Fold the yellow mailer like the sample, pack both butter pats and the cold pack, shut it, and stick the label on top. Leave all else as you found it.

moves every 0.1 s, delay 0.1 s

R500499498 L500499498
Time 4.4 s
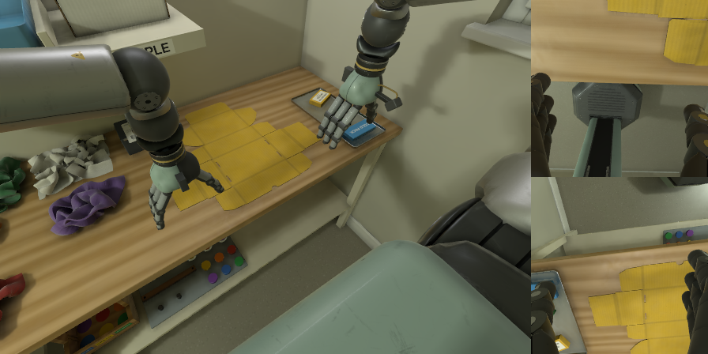C550 R555598372500600499415500447126t500425645i523574647m500574647r477574647e601504317 L458617330500600500585500553126t500576645i523426647m500426647r477426647e413522276 E468550

R500497498 L500498498
R500493498e498494502 L500494499e501496501
R500488499e498489502 L499488499e501490501
R500483499e498484502 L499483498e501484501
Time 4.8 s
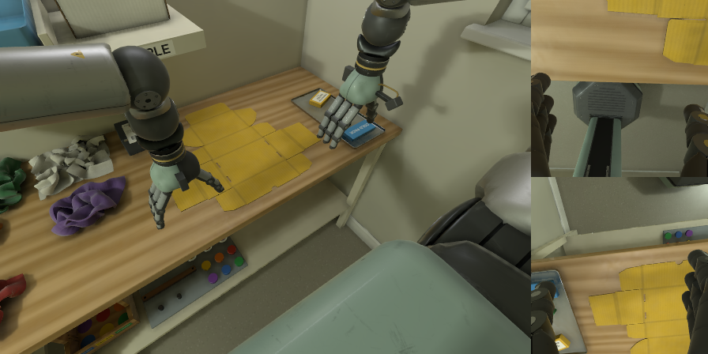C550 R555598372500600499415500447126t500425645i523574647m500574647r477574647e601505317 L458617330500600500585500553126t500576645i523426647m500426647r477426647e413522276 E468550

R500479498e498480502 L500479498e501481501
R499474498e498477501 L500475498e502478501
R499473498e497477501 L500474498e502477500
R500476499e498479501 L500477499e502479500
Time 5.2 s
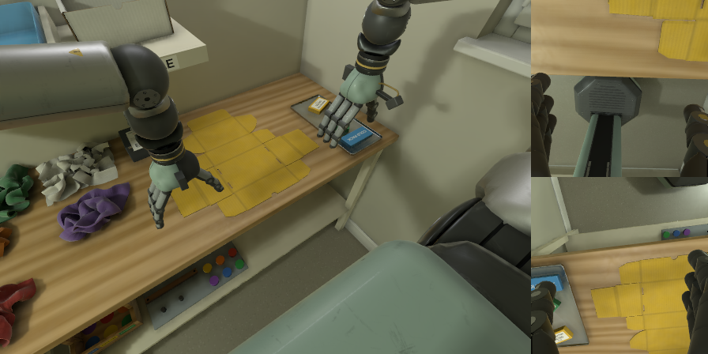C550 R555597372500600499415500447126t500425645i523574647m500574647r477574647e601505317 L458616330500600500585500553126t500576645i523426647m500426647r477426647e413522276 E468550

R500479499e498480502 L500479499e501481501
R500480498e498480502 L500480499e501481501
R499478498e498479502 L499478499e501480501
R499478498e498479502 L499479498e501480501
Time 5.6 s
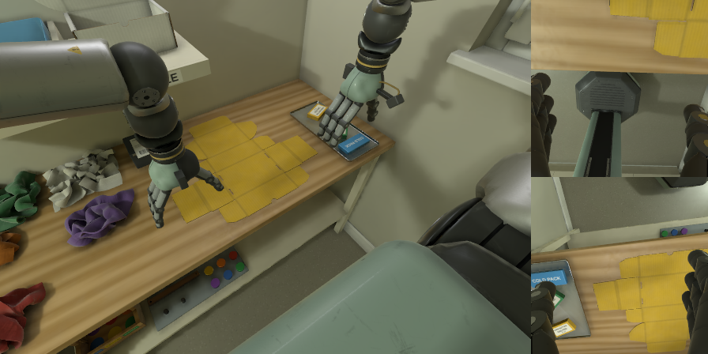C550 R555596372500600499415500447126t500425645i523574647m500574647r477574647e601504316 L458615330500600500585500553126t500576645i523426647m500426647r477426647e413522275 E468550

R500479498e498479502 L500479498e501480501
R500478498e498479502 L500478498e501480501
R500477499e498479502 L500477499e501480501
R500478499e498480502 L500479498e501480501
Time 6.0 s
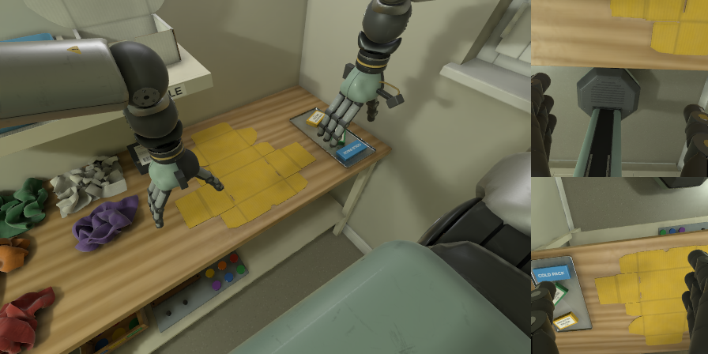C550 R555596372500600499415500447126t500425645i523574647m500574647r477574647e601504316 L458615330500600500585500553126t500576645i523426647m500426647r477426647e413522275 E468550

R500480498e498480502 L500481498e502481501
R499480498e498480502 L499480498e501481501
R499479498e498480502 L499479499e501481501
R500479498e498480502 L500479499e502481501
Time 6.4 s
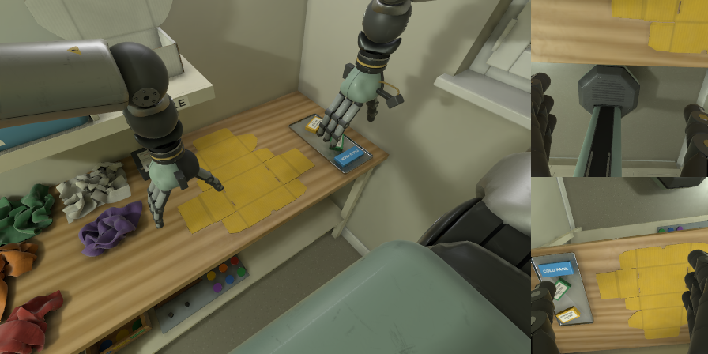C550 R555597372500600499415500447126t500425645i523574647m500574647r477574647e601504316 L458615330500600500585500553126t500576645i523426647m500426647r477426647e413522275 E468550

R500479498e498480502 L500480498e502481501
R500479498e498481502 L500480498e501482501
R500480498e498481502 L499480498e501482501
R499483498e498482503 L499483498e501483502
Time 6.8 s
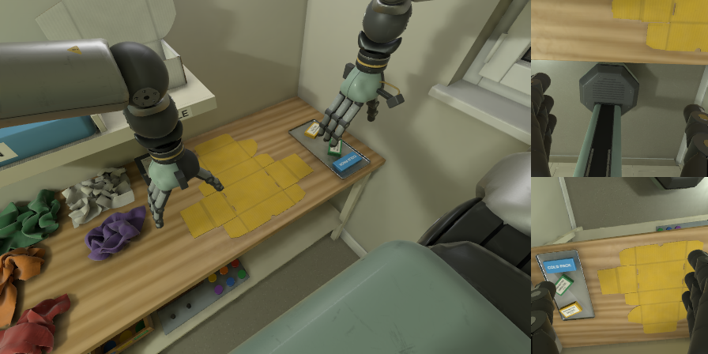C550 R555596372500600499415500447126t500425645i523574647m500574647r477574647e601504316 L458615330500600500585500553126t500576645i523426647m500426647r477426647e413522275 E468550

R499488498e499485505 L500488498e501487503
R500493498 L500493498e501493502
hold
R500499498
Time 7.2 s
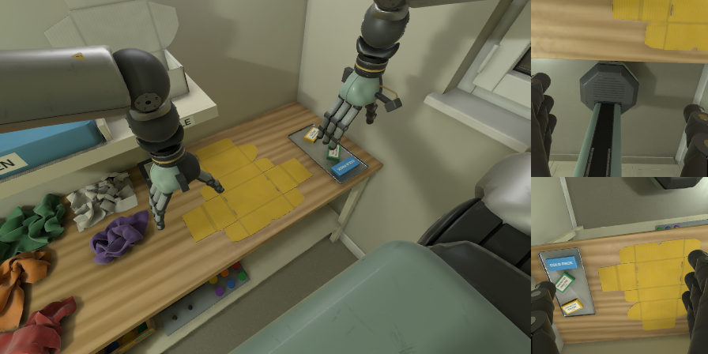C550 R555599372500600499415500447126t500425645i523574647m500574647r477574647e602504317 L458617330500600500585500553126t500576645i523426647m500426647r477426647e413522276 E468550

hold
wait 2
L500500499
L502501499501500499500
L506504500502499497500
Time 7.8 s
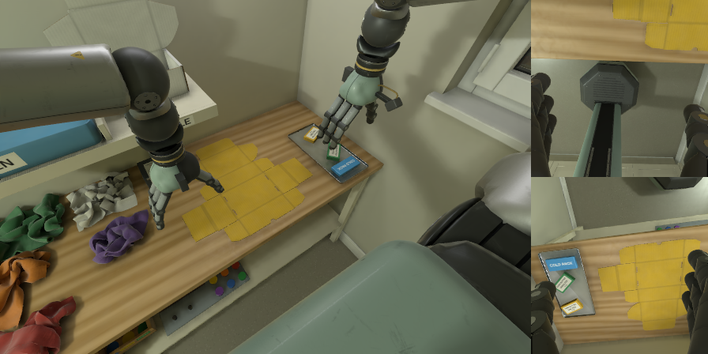C550 R555598372500600499415500447126t500425645i523574647m500574647r477574647e602504317 L458617330500600500585500553126t500576645i523426647m500426647r477426647e413522276 E468550

L509507501502498496500
L513510502503498494500
L518512504504497492500
L521513505505495491500e491524503
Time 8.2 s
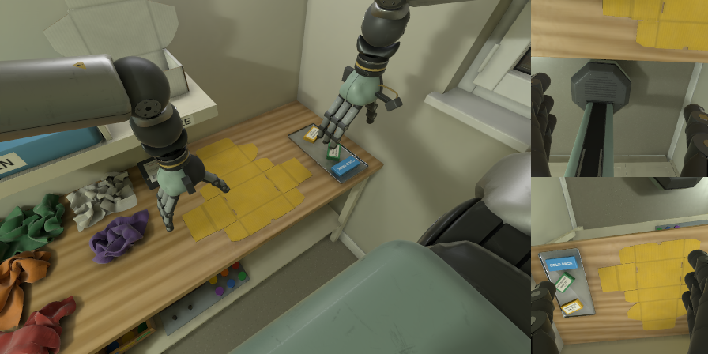C550 R555598372500600499415500447126t500425645i523574647m500574647r477574647e602504317 L462620331506600503584494554126t500576645i523426647m500426647r477426647e411525276 E468550

L525514505505493489500e488530502
L529514505506492486500
L530513506507490485500
L532511508506487483500e489536498
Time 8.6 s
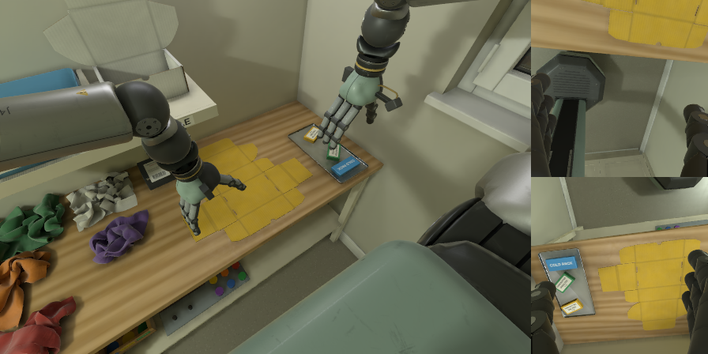C550 R555598372500600499415500447126t500425645i523574647m500574647r477574647e602504317 L474627334522597512575476561126t500576645i523426647m500426647r477426647e406537277 E468550

L532508509506485482500e487543496
L531506510506482480500e487547492
L527503511505479478500e486547488
L523500512503477477500e490548487
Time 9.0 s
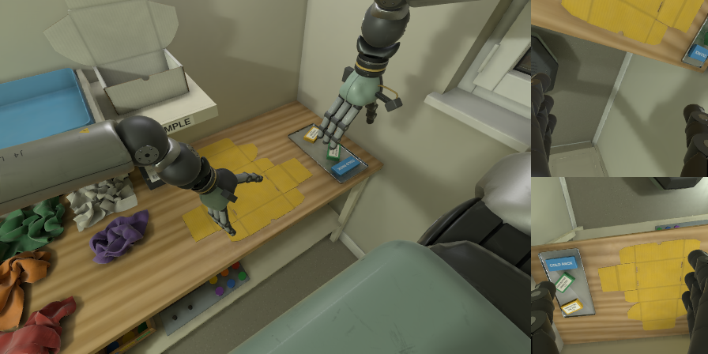C550 R555599372500600499415500447126t500425645i523574647m500574647r477574647e602505317 L488632339542587527550453572126t500576645i523426647m500426647r477426647e400555275 E468550

L517498512502474477500e490550483
L509495513501472476500e492549479
L500496513499469475500e493550475
L490498512497467475500e496550472
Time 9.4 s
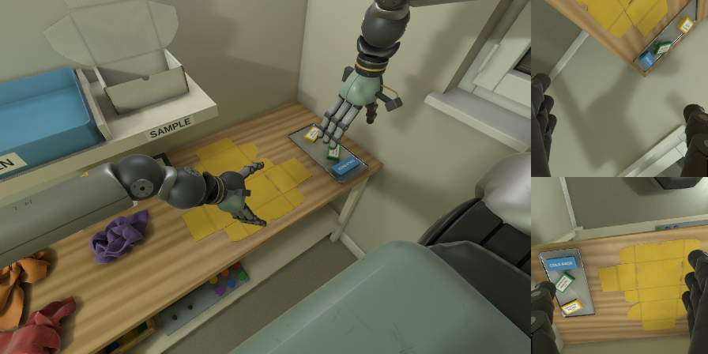C550 R555598372500600499415500447126t500425645i523574647m500574647r477574647e602504317 L497630346554569549501441581126t500576645i523426647m500426647r477426647e396575267 E468550

L481501510496466476500e497548469
L472505507494465477500e499545466
L465510503493464477500e501542464
L460515497492464478500e503539462
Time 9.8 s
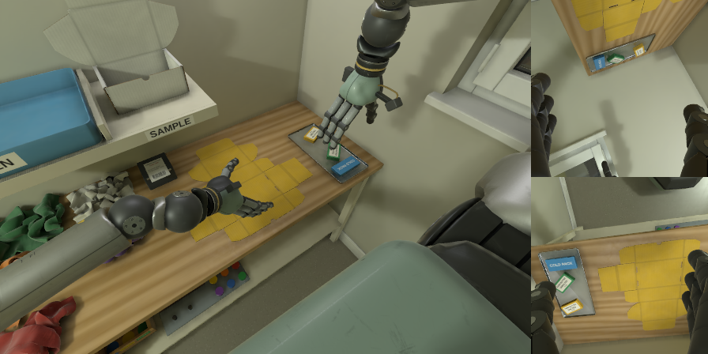C550 R555598372500600499415500447126t500425645i523574647m500574647r477574647e602504317 L489631352545554571441458569126t500576645i523426647m500426647r477426647e395596254 E468550

L455520491491464479500e504535461
L451524485490463480500e505532460
L450526479490464481500e506527461
L448528474490463482500e506523460
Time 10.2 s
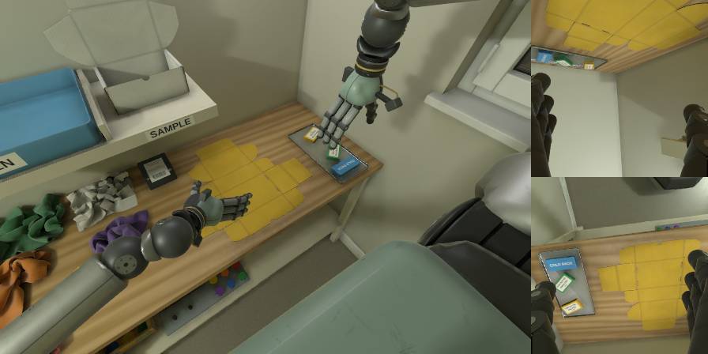C550 R555598372500600499415500447126t500425645i523574647m500574647r477574647e602504317 L469639349519555581405491529126t500576645i523426647m500426647r477426647e396612237 E468550

L449526469491463483500e506519463
L450525465491463483500e506516465
L451523461492463484500e506512467
L454521458492464485500
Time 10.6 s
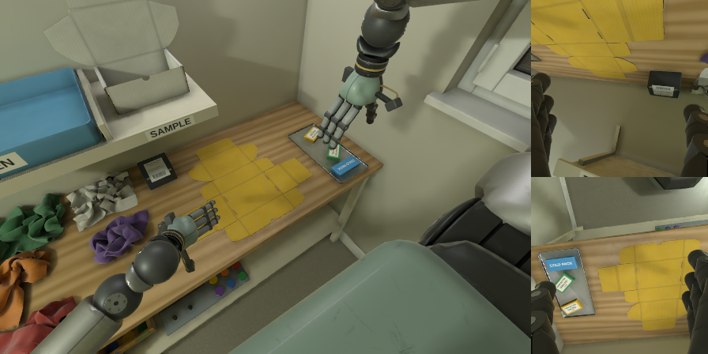C550 R555598372500600499415500447126t500425645i523574647m500574647r477574647e602504317 L446652336491566575406518472126t500576645i523426647m500426647r477426647e399621219 E468550

L459519457493466487500
L466515459494469489500
L471513461495472490500
L478511466496476491500
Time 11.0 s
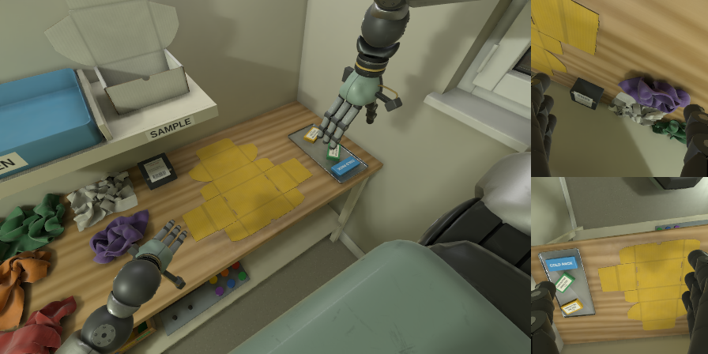C550 R555598372500600499415500447126t500425645i523574647m500574647r477574647e602504318 L427661317471577557438530428126t500576645i523426647m500426647r477426647e400623206 E468550

L483508471496480493500
L489506478497486495500
L493503485498491497500
L496501492499495499500
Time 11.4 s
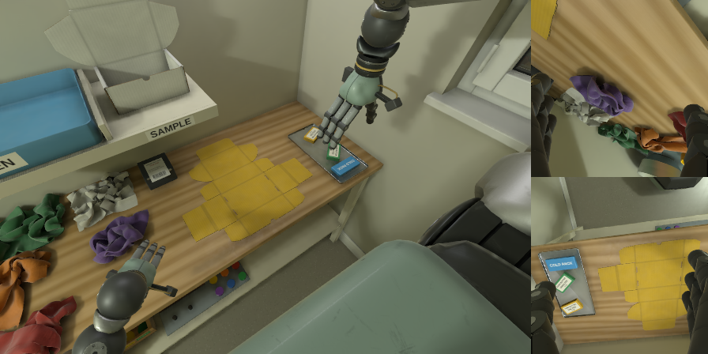C550 R555598372500600499415500447126t500425645i523574647m500574647r477574647e602504318 L420665304465584542466531411126t500576645i523426647m500426647r477426647e402624199 E468550

hold
hold
hold
hold
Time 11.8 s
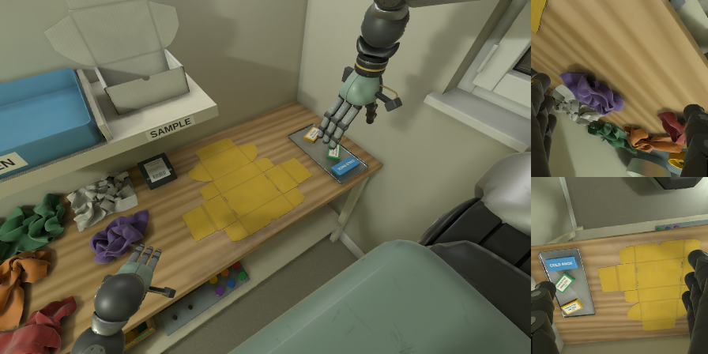C550 R555598372500600499415500447126t500425645i523574647m500574647r477574647e602504318 L419666302464584540470530409126t500576645i523426647m500426647r477426647e401624198 E468550

hold
hold
L500499498
L500499497
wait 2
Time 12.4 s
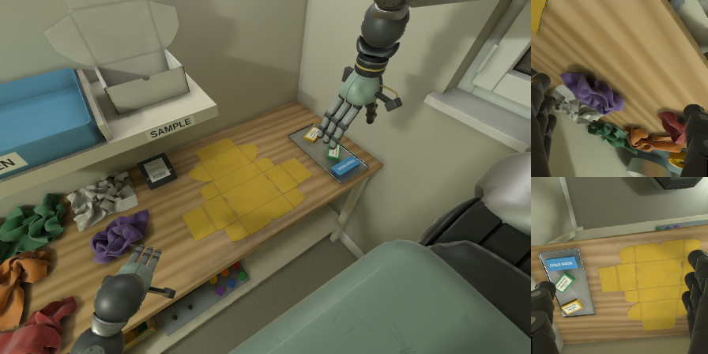C550 R555598372500600499415500447126t500425645i523574647m500574647r477574647e602504318 L419665302464584540470530410126t500576645i523426647m500426647r477426647e401624198 E468550

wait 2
R500501499501501500500
R502505499501504501500
R503511499501507502500
R504516499501509502500
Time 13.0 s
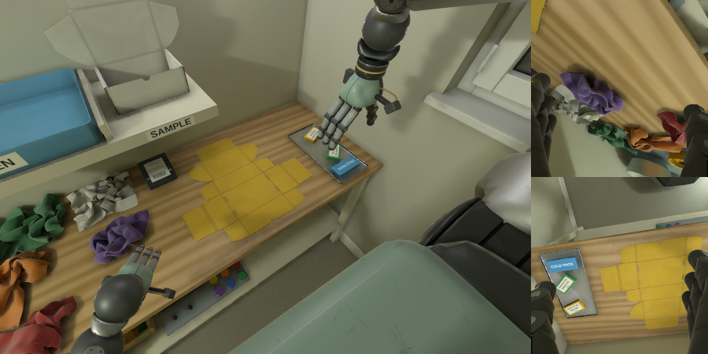C550 R556600373499600500413499450126t500425645i523574647m500574647r477574647e603506318 L419666302464584540470530410126t500576645i523426647m500426647r477426647e401624198 E468550

R505520499501512503500
R504525499502515504500
R503529498502517505500
R501534497501519505500e519536502
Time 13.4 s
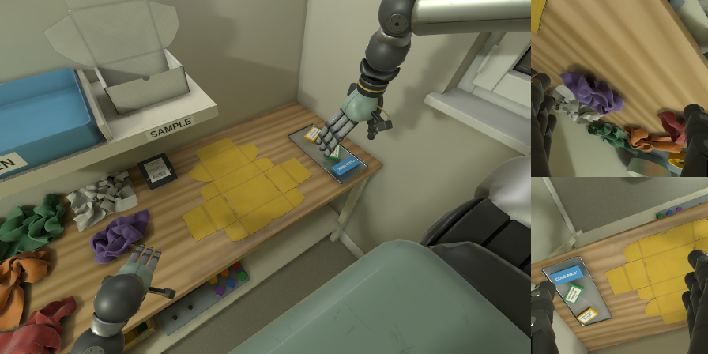C550 R557611373494600502405495469126t500425645i523574647m500574647r477574647e608514318 L419665302464584540470530410126t500576645i523426647m500426647r477426647e401624198 E468550

R497538495501521506500
R493540493501522507500
R487542490500524508500e514546500
R482543488499524508500e512552500
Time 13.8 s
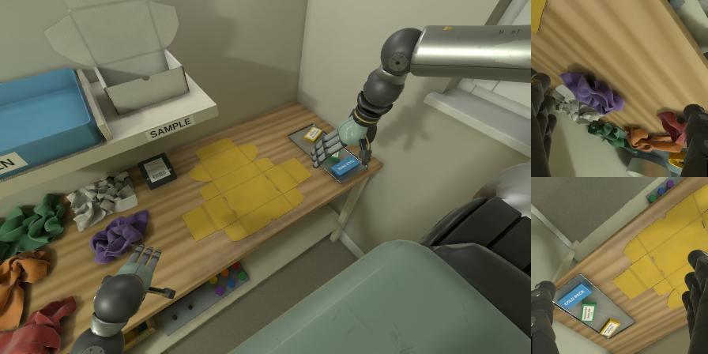C550 R555628371486599506401486501126t500425645i523574647m500574647r477574647e616531319 L419665302464584540470530410126t500576645i523426647m500426647r477426647e401624198 E468550

R477542485499524509500e508553498
R471541483498525509500e505554497 Le502502501
R464539481497526510500e501556497
R461535479496525510500
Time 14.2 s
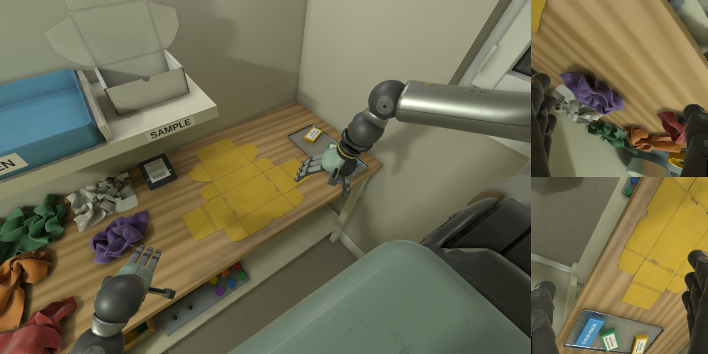C550 R543647365476596510411474538126t500425645i523574647m500574647r477574647e620554318 L418666302464584540470530409126t500576645i523426647m500426647r477426647e401623198 E468550

R458531478496524510500
R455526477496523511500
R453521476495522511500e485546495
R454516476495520510500e483542495
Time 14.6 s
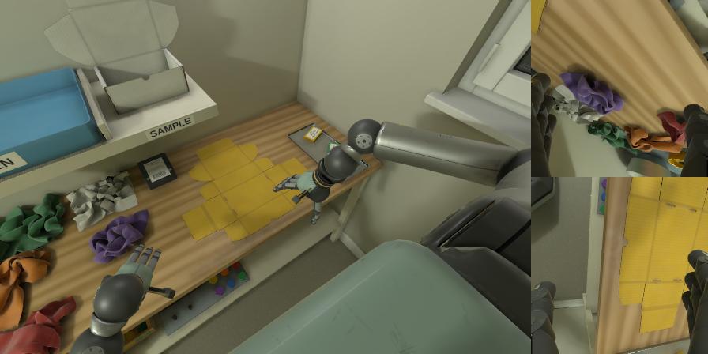C550 R524660356465593514436465569126t500425645i523574647m500574647r477574647e617578316 L419665302464584540470530409126t500576645i523426647m500426647r477426647e401624198 E468550

R455511477495519510500e481539495
R458507478494517509500
R462503480495515508500
R466501482496513507500
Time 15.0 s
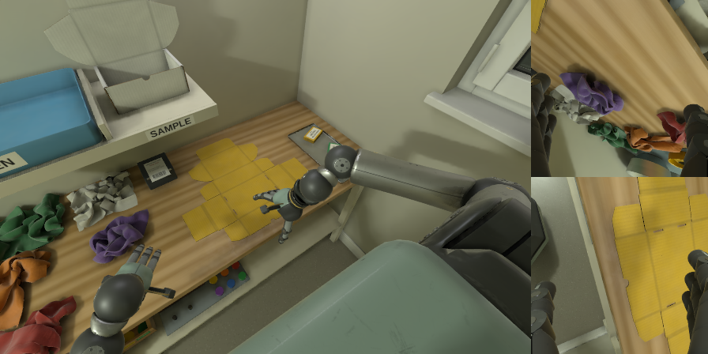C550 R505664347457589517463465586126t500425645i523574647m500574647r477574647e609595314 L419665302464584540470530409126t500576645i523426647m500426647r477426647e401624198 E468550

R471500484496510507500
R477498486496508506500
R484498490497506504500
R489498493499504502500
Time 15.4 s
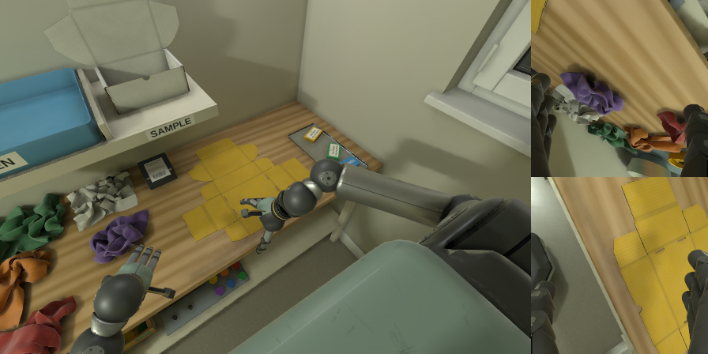C550 R494664341452586519480468593126t500425645i523574647m500574647r477574647e602606312 L419665302464584540470530410126t500576645i523426647m500426647r477426647e401624198 E468550

hold
R499499498
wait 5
R501499498
hold
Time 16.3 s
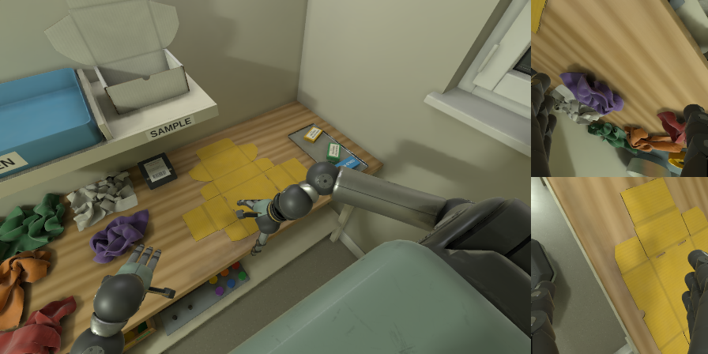C550 R492664340452585520482469593126t500425645i523574647m500574647r477574647e600608311 L419665302464584540470530410126t500576645i523426647m500426647r477426647e401624198 E468550

hold
hold
B500497500
B502489501
